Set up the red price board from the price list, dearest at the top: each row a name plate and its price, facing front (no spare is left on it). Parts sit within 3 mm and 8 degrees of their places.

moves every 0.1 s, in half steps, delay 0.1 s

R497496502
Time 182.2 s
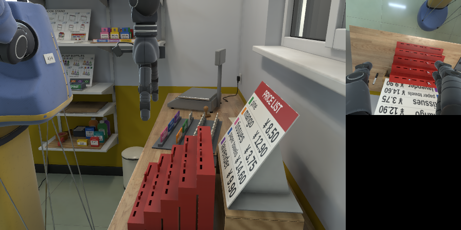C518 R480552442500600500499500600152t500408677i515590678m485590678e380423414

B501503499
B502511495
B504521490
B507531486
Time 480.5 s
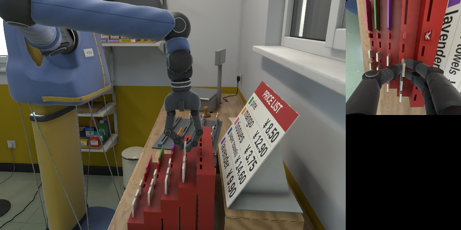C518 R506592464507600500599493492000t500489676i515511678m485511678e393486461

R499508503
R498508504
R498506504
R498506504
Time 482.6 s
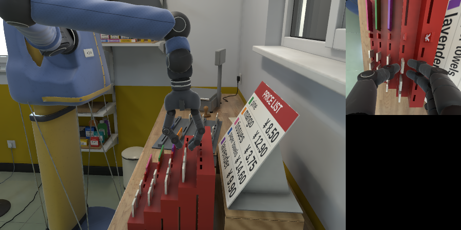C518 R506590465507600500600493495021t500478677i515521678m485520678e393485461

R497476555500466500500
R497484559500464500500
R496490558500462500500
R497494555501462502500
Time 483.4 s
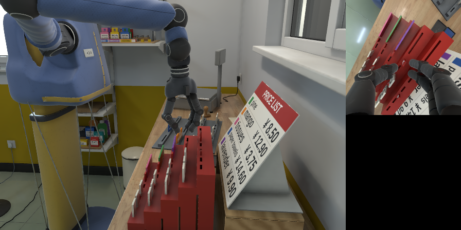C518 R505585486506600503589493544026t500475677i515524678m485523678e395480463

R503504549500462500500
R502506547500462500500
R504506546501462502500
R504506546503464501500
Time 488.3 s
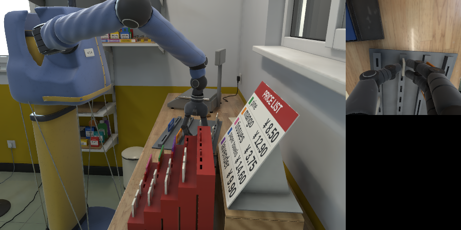C518 R522630574493600501403493524007t500484677i515513678m485514678e463487506

Rt500500501i500499500m500495500
Rt500505498i500495498m500496498
Rt500515493i500488494m500489495
R499498503t500524487i500481490m500483491
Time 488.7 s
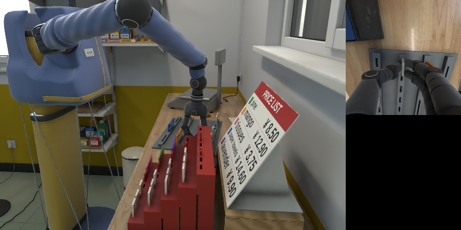C518 R522630574493600501403493524003t500486677i515511679m485511679e463487506

R499494503t500526486i500479490m500481491
R499490503i500479490m500481491
R499484503
R498476501
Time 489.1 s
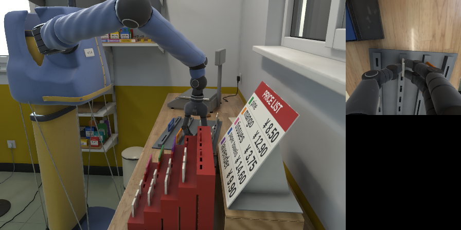C518 R522629574493600501403493524000t500488676i515510678m485510678e463487506

R497466499500502500500e490480494
R496458493500506500500e485476490
R493458481500514500500e477482481
R492460470500522500500
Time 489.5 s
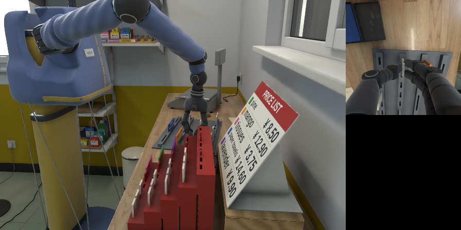C518 R522623573493600502404493526000t500488676i515510678m485510678e461483505

R490462459501530502500
R490462455501536502500
R491464457500536500500
R490466459498536501500
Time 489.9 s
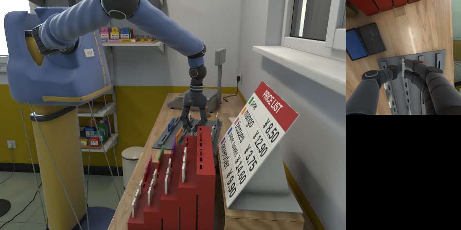C518 R520615565494600504411492545000t500488676i515510678m485510678e453480497

R490468462498536501500
R490470462500536500500e464496470
R490470462500536500500
R490470462498536501500
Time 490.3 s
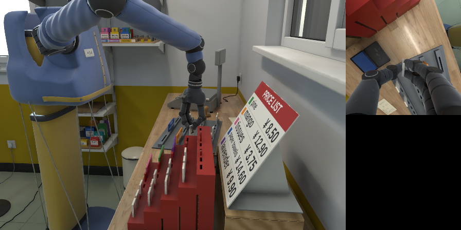C518 R518608555495600505427493568000t500488676i515510678m485510678e444479490

R491472464498536501500
R492474466500536500500
R492474466500536500500
R492474466500536500500e469500479
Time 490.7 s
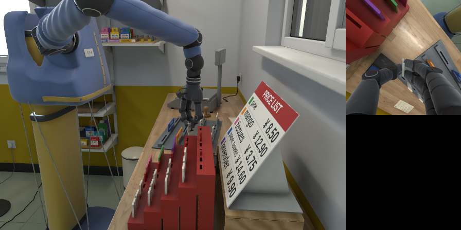C518 R516603547496600506448493585000t500488676i515510678m485510678e436479483

R493474467500536500500e470498480
R491472468498536501500
R490472467498536501500
R491474468500536500500
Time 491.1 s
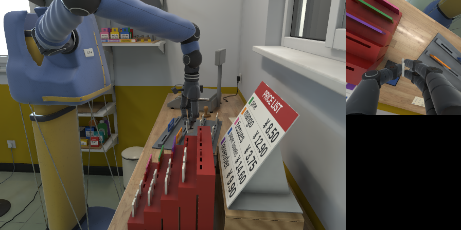C518 R515598539498600507473493596000t500488676i515510678m485510678e429478479

R491476468500536500500
R493476467498536501500
R493478467498536501500e473500486
R494478469500536500500e473502486
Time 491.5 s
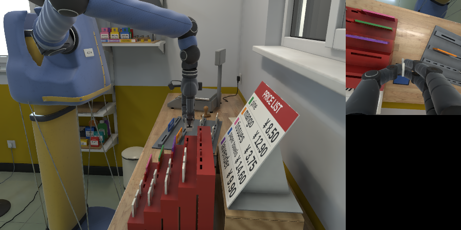C518 R513593531500600507500493600000t500488676i515510678m485510678e422479474

R494478469500536500500e472504484
R493480467500536500500e472506484
R493484467498536501500e476506486
R494484469498536501500e480506489
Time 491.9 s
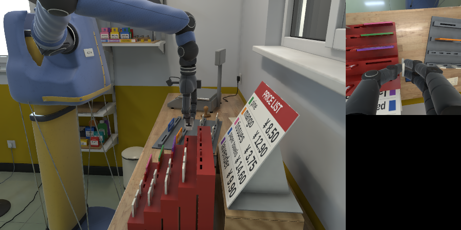C518 R512589523502600508527492596000t500488676i515510678m485510678e415478471

R496482470500536500500e477506488
R495482468500536500500
R494484466498536501500
R494484466497536499500
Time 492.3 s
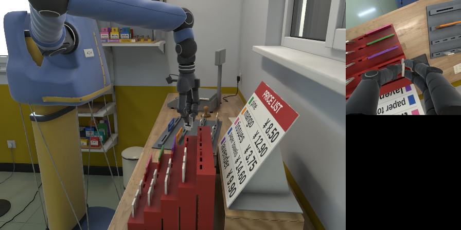C518 R511586516504600507552492585000t500488676i515510678m485510678e410479469

R495484468499536498500e480492493
R494486466500536500500e480478498
R494486466500536500500e483484498
R494486466498536501500
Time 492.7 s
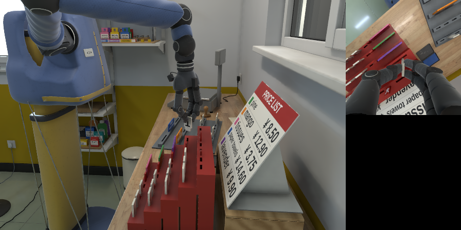C518 R510583508506600505574492567000t500488676i515510678m485510678e406477467

R495486464498536501500
R497488463500536500500
R495488464499536498500
R494488462497536499500
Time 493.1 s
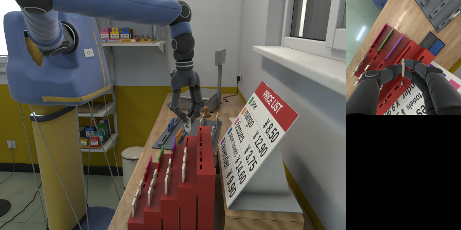C518 R510581499506600504589493545000t500488676i515510678m485510678e402477466

R493490460498536501500
R495492459500536500500e488502495
R495494459499536498500e488502495
R495496455497536499500
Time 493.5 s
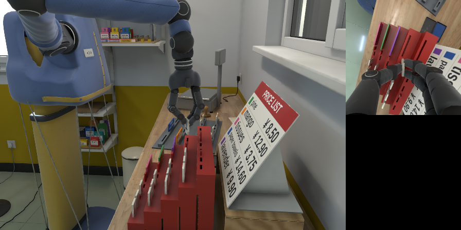C518 R509580490507600502598493519000t500488676i515510678m485510678e398478464

R494504453498534501500
R493514456500528500500
R495530464500516500500
R495540475
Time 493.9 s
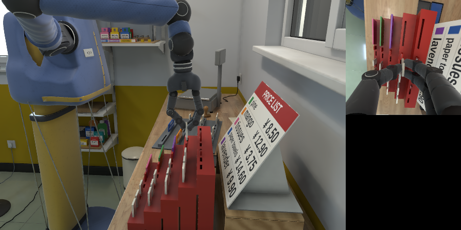C518 R508581479507600500600493494000t500488676i515510678m485510678e396480463

R497536488
R497526499499500498500
R498514504
R498506504
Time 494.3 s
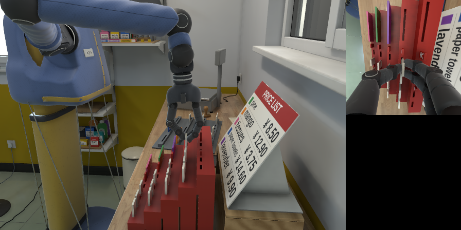C518 R507590475507600499599493492000t500488676i515510678m485510678e396485462

hold
hold
hold
R497498502500502500500
R497502502
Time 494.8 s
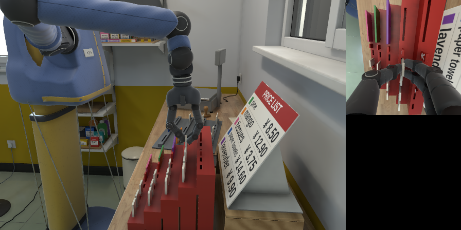C518 R507591475507600499599493492000t500488676i515510678m485510678e396485462

R497506502500502500500e503502501
R497506502
R498506504
R498508504
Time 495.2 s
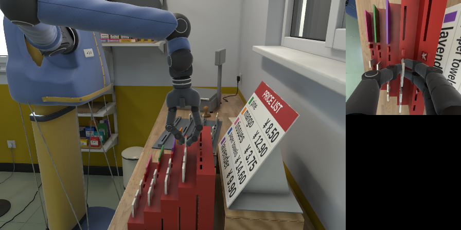C518 R507593475507600499599493490000t500488676i515510678m485510678e396485462

R499510503
R499508503
R498506504
R498506504
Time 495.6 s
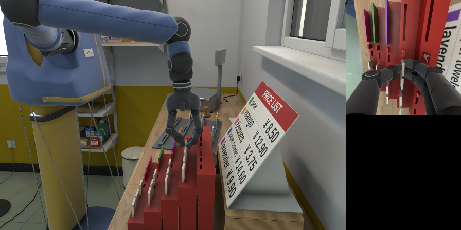C518 R507595475507600499599493490000t500488676i515510678m485510678e396486462

R498506504
R498506504
R498504504
hold
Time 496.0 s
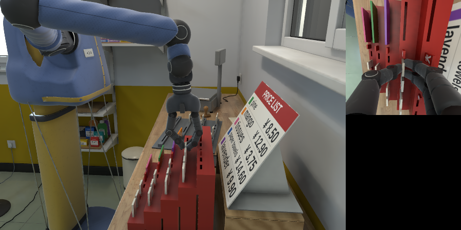C518 R507597475507600499599493490000t500488676i515510678m485510678e396487461

hold
R499500503t500518491i500486494m500486494
Rt500505498i500496499m500496499
R498498504t500499500i500501500m500501500
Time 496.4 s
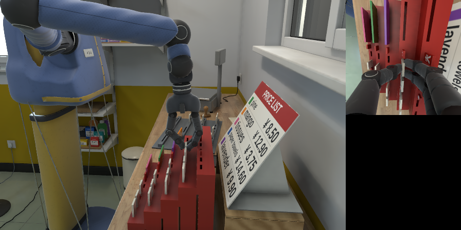C518 R507597475507600499599493490000t500488676i515510678m485510678e396487461

R497494502t500498500i500502500m500502500
R497488502t500497500i500503500m500503500
R498480504t500496500i500505500m500504500
R497462506t500489500i500512500m500511500
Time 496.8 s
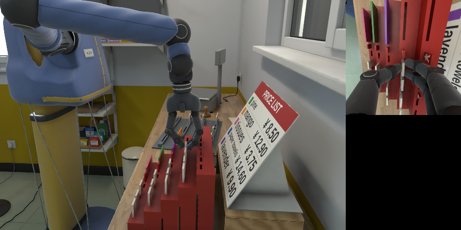C518 R507596475507600499599493490006t500484676i515513678m485513678e396487461

R495450512500496500500t500491500i500510500e498480504
R496452530500484500500t500494500m500507500
R493464548498474501500
R491478556498466501500
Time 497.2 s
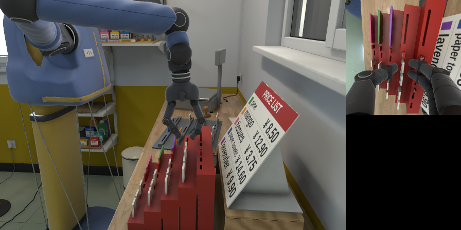C518 R507587479508600500600492498025t500475676i515523678m485523678e395483462

R492488558500462500500
R492494558500462500500
R494498557501462502500e512492505
R495500556501462502500e515494505
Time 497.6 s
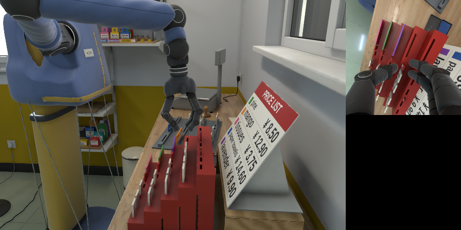C518 R505586492507600501595493529026t500475676i515523678m485523678e396481463

R495502556500462500500e515496505
R495504551502462499500e512498505
R497504550502462499500
R498508548501462502500
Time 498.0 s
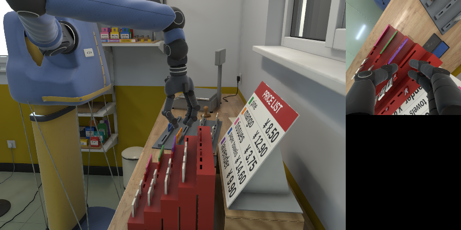C518 R505587502507600503585492552026t500475676i515523678m485523678e399479464

R499510549501462502500
R500510548500464500500
R499510547500464500500
R499510547502462499500e522496510
